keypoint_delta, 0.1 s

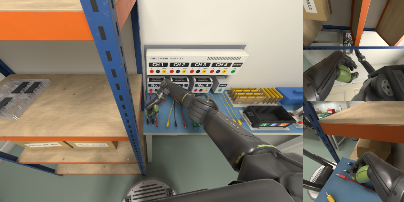R 7 594 373, 10 76 -64, -100 7 -7, 0, tips 15 38 124, 16 58 125, 6 44 69, -9 40 61, -21 40 55. L -217 561 -60, 75 -66 5, -7 -15 -99, 10, tips 15 -34 125, 21 -59 126, 4 -59 126, -13 -60 122, -28 -62 109. Base. Head -9 49. Camera 608, 0 75 66, 100 0 0

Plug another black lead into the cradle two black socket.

R500500500500501501500501501t503511497i502488497m500500497r500500497l500500499 L500500500500501504500499496t500500500m500500500r500500500l500500500 B500500500
